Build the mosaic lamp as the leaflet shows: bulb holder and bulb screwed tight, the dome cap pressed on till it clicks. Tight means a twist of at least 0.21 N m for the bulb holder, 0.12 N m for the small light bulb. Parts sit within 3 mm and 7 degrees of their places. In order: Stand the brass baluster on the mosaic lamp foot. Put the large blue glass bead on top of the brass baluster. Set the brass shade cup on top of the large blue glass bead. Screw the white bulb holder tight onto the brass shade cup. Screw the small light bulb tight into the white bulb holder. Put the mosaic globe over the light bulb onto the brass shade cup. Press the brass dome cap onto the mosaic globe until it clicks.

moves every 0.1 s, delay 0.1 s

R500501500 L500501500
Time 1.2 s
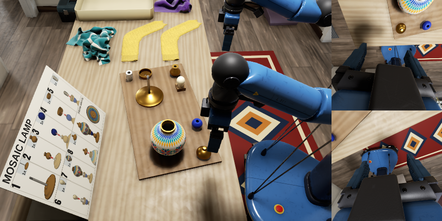C551 R559658464500600500519500598094e636623454 L534653353500600500519500598094e610621348

B502500502
B506500506
B512500511
B518500516
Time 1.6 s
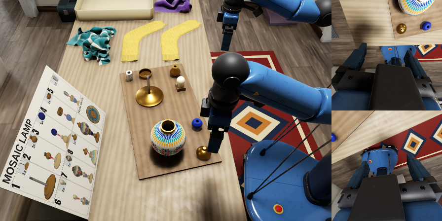C551 R556658462500600500518500598094e632623454 L533653351499600500518500598094e608621347

B524500521
B528500525
B531501527
B532501529
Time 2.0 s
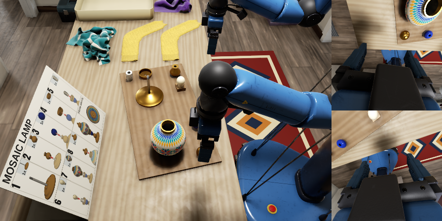C551 R541658457500600500511500599094e620623454 L525653345500600500511500599094e602621346

B532501530
B532500529
B530500527
B527500524
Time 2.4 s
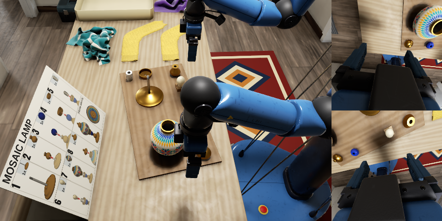C551 R520658446500600500501500600094e596623451 L515653333500600500501500600094e590621341

B522501521
B517500516
B512500511
B506500505
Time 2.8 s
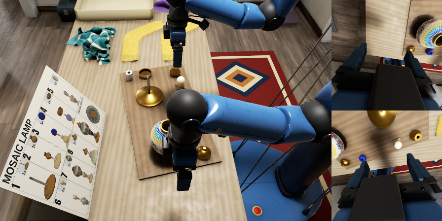C551 R509658440500600500496500600094e586623448 L510654326500600500496500600094e585621338

hold
hold
hold
hold
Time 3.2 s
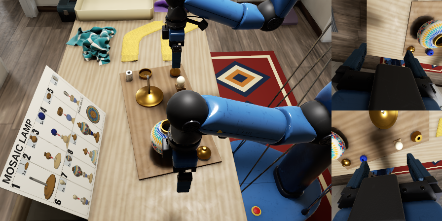C551 R509658439500600500496500600094e585623448 L511653326500600500496500600094e585621338

hold
R501500507500501503497 L502502510500503501497
R503499515501503508491 L507501523501506503492
R506500523501505512500 L512501535501509504500
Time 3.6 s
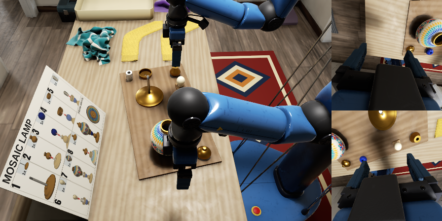C551 R509657441496600500498500600094e587623448 L511653329499600500499500600094e586621339

R508499529501505514487 L515501543502511505492
R509499532502506515500 L517502548502512505500
R508499533502506516494 L516503548502513505494
R507499532502506517500 L515503548502513505500
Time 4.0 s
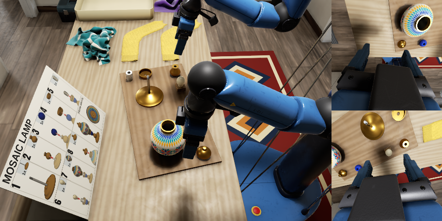C551 R513655454475597503506498600073e600625451 L517652349492600503516498599075e595624343

R506498532502506516494 L515503548502513505495
R507498531502506515500 L515503548503513506500
R507499529502506515500 L515503549503513506494
R506500523501505512500 L516502550502513505500
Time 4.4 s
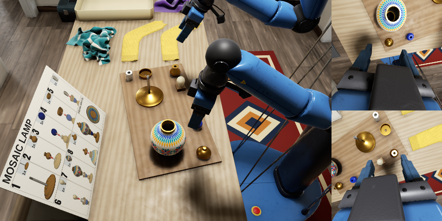C551 R515652470451587509517499599066e619625449 L524652373483598509538498592063e605625346

R504501516501503508500 L516502549502513505495
R502502508501501504500 L514503547503512505500
R500503502500501501503 L513503544503512505500
L510503534502510504500
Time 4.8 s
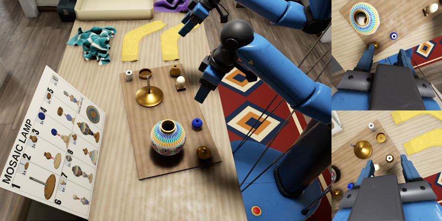C551 R517651474445583511520500598066e623625447 L531651394477596515555500583058e608626347

L507503524501506502500
L503503513501503501500
R500504500500500500495 L501504504501501500503
hold
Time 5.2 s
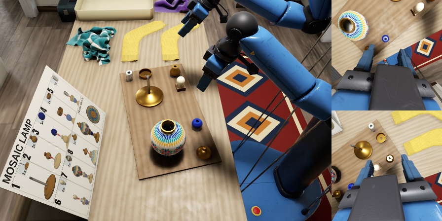C551 R517651474445583511520500598069e623625447 L533651401476596517560500580058e607626348

hold
R500504500500500500504
L500503500500500500494
hold
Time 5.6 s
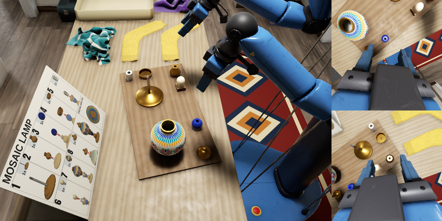C551 R516651474445583511520500598063e623625447 L533651400477596518560500580061e607626348

hold
L500504500500500500505
hold
hold
hold
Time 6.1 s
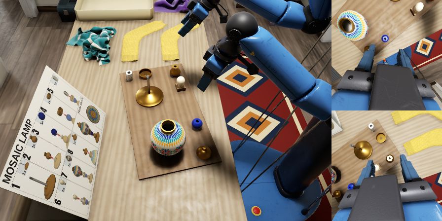C551 R517651474445583511520500598063e623625447 L533651401477596518560500580056e607626348

hold
R501505500 L500505500
R501507500 L500506499
L501506499
R500505500
hold
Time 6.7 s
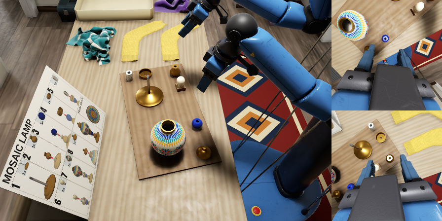C551 R517652474445583511520500598063e624625447 L533652400477596518560500580056e608626348

hold
hold
R500505500 L500506500
R500509500e500506500 L500510500e500506500
R500516500e500513500 L500516500e500513500
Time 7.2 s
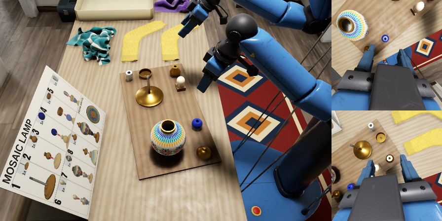C551 R517653474445583511520500598063e624625447 L533652400477596518560500580056e608626347

R500521500e500518500 L500521500e500518500
R500525500e501520500 L500525500e501520499
R500530500e502520499 L500529500e502521499
R500528500e502520500 L500527500e501520499
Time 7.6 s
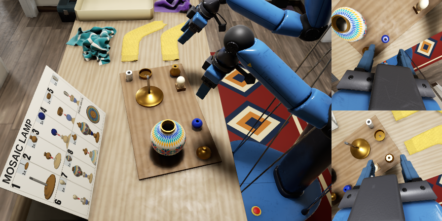C551 R517664474445583511520500598063e624634447 L533663400477596518560500580056e608635347

R500523500e501520500 L500524500e500520500
R500522500e500520500 L500523500e500520500
R500523500e500520500 L500524500e501520500
R500524500e501520500 L500525500e501520499
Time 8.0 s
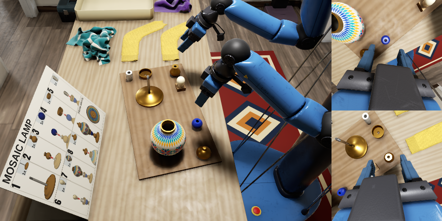C551 R517671474445583511520500598063e624641447 L533671400477596518560500580056e608642347

R500523500e500520500 L500523500e500520500
R500523500e500520500 L500522500e500520500
R500523500e500520500 L500523500e500520500
R500524500e501520500 L501524500e501520500
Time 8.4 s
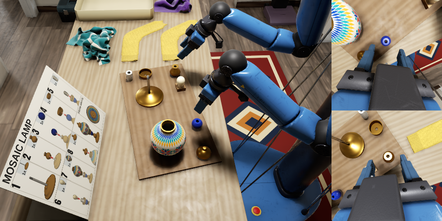C551 R517681474445583511520500598063e624652447 L533681400477596518560500580056e608653347

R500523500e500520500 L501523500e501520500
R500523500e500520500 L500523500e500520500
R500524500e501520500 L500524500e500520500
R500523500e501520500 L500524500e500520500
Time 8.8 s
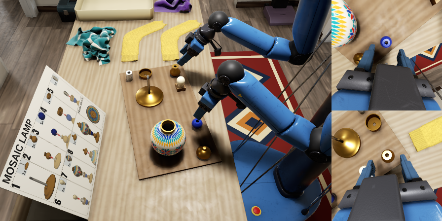C551 R517690474445583511520500598063e624661447 L533690400477596518560500580056e608662347

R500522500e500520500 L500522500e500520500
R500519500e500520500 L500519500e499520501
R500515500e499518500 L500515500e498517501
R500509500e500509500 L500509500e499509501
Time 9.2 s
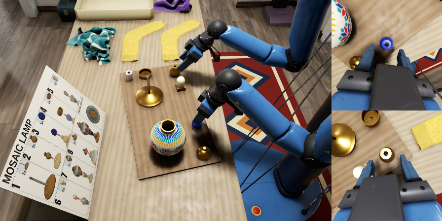C551 R517697474445583511520500598063e624669447 L533697400477596518560500580056e608670347

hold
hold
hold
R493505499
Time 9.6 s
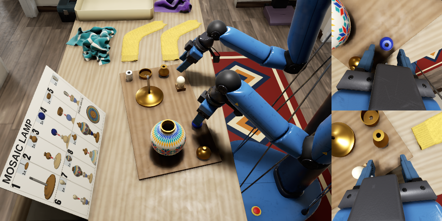C551 R517697474445583511520500598063e624670447 L533697400477596518560500580056e608671348

R485504499
R479504500
R476504500
R479503499
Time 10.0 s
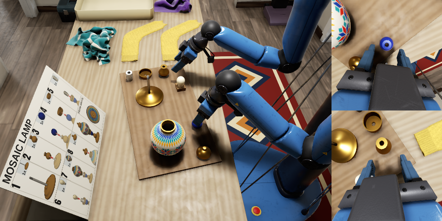C551 R508697474445583511520500598063e615671450 L533697400477596518560500580056e608671348

R485503499
R492503500
hold
hold
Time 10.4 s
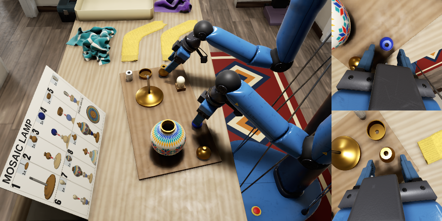C551 R504697474445583511520500598063e611671451 L533697400477596518560500580056e608671348

hold
R496513501
R492523502
R489527502
R489526502
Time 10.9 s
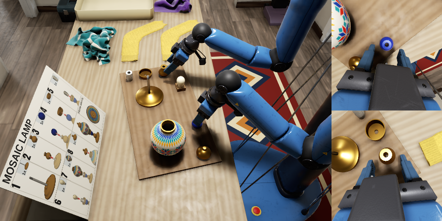C551 R501703474445583511520500598063e610671451 L533697400477596518560500580056e608671348

R491522502
R493517502
R496510501
hold
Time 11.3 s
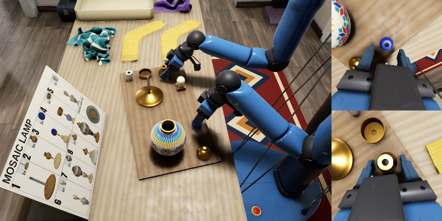C551 R498710475445583511520500598063e608671451 L533697400477596518560500580056e608671348

hold
R500504500500500500460
R500504500500500500460
R500504500500500500460
hold
R501504500500500500460
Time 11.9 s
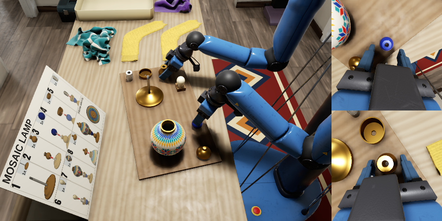C551 R497710475445583511520500598054e607671451 L533697400477596518560500580056e608671348

R501503500500500500460
R500503500500500500490
R500503500500500500490
R500504500500500500490
hold
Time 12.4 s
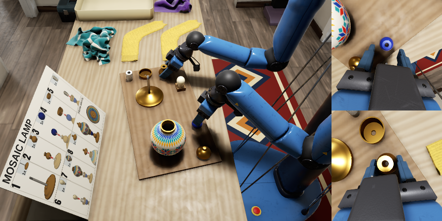C551 R497710475445583511520500598048e607671451 L533697400477596518560500580056e608671348

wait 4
R500491499
R499477496500499500500
R496468488500497500500
R492464478500494500500
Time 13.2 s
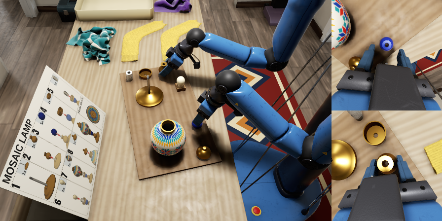C551 R497702474445583510519500598048e606671452 L533697400477596518560500580056e608671348

R489463470500491500500
R486465464500490500500
R482468461500490500500
R479471460500490500500
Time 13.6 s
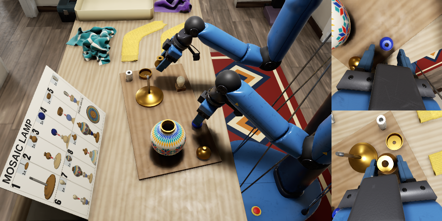C551 R493687462444583504508500600048e599670452 L533697400477596518560500580056e608671348

R479477460500490500500
R480485462499491500500
R486498472499493500500
R493509484
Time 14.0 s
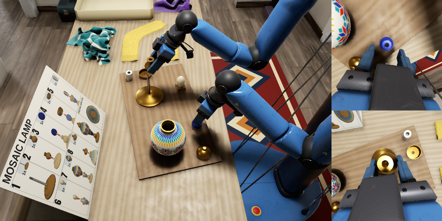C551 R483675443444583495492500600048e585667449 L533697400477596518560500580056e608671348

R497510494500499501500
R500506499
hold
hold
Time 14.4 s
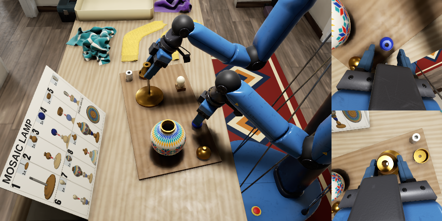C551 R482677440444582494490500599048e585667449 L533697400477596518560500580056e608671348

R499509500
R499515500
R500520500
R500524500
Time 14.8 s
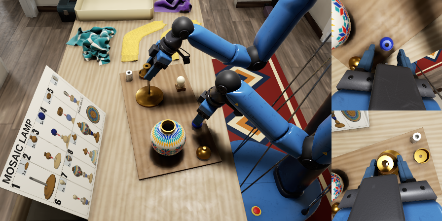C551 R482680440444582494490500600048e587668449 L533697400477596518560500580056e608671347

R500532500
R500539500
R499542500
R499537500
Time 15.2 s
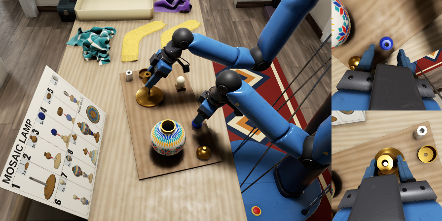C551 R482694440444582494490500600048e592669449 L533697400477596518560500580056e608671347

R500528501
R500520501
R499512500
hold
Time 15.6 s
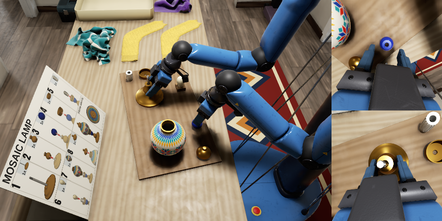C551 R482703440444582494490500600048e594669450 L533697400477596518560500580056e608671347

hold
R499504500500500500516
hold
hold
hold
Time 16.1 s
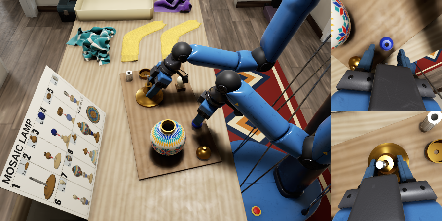C551 R482704440444582494490500600062e593669450 L533697400477596518560500580056e608671348

R501503500
hold
hold
hold
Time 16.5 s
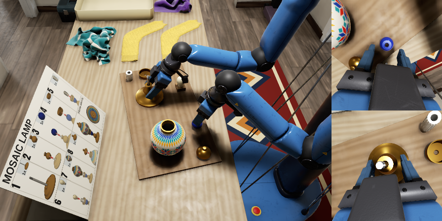C551 R482703440444582494490500600064e594669450 L533697400477596518560500580056e608671348

R503494501 L498514501
R508484501 L496524503
R512475501 L496528503
R514469503 L496528503
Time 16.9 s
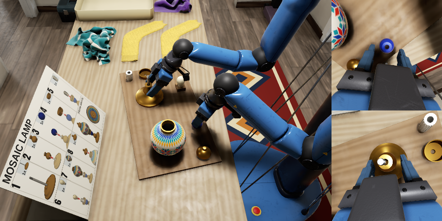C551 R483699441444582494490500600064e594670450 L532701401477596518560500580056e608671347

R515469513500503498500 L497524503
R514475525500506497500 L497518503500500501460
R511486537500508496500 L498511501500500500460
R510497545500510495500 L500506500500500500460
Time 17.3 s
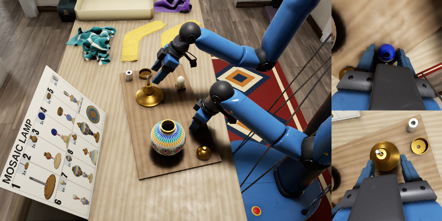C551 R490685446445583497494500600064e595670450 L530710402476596518560500580056e608671347

R511505548500511495500
R511511547500512495500
R510520541500512495500 L500503500500500500460
R508526534500511495500 L500503500500500500490
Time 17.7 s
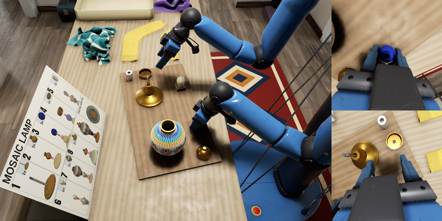C551 R495685469452588506513501599064e594669454 L530711402476596517560500580042e608671347

R506526524500508496500 L500503500500500500490
R504521515500505498500 L500504500500500500490
R502513507500503499500
hold
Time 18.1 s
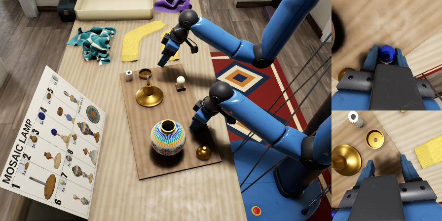C551 R497693478457590510523500597064e595670455 L530711402476596517560500580042e608671347

hold
hold
R500504500
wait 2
L500492501
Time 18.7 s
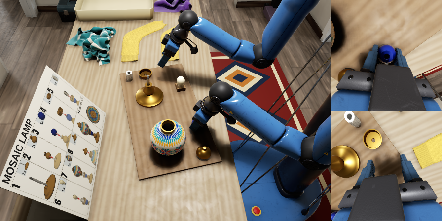C551 R497694479458590510524500597064e595670455 L530711402476596517560500580042e608671347

L497480503
L488475510
L478474518
L470477525
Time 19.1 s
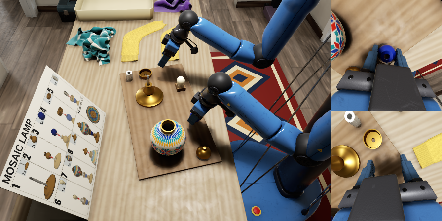C551 R497694479458590511524500597064e595670455 L525699407476596518560500580042e601669353

L466481528
L464483529
L464482530
L464482530
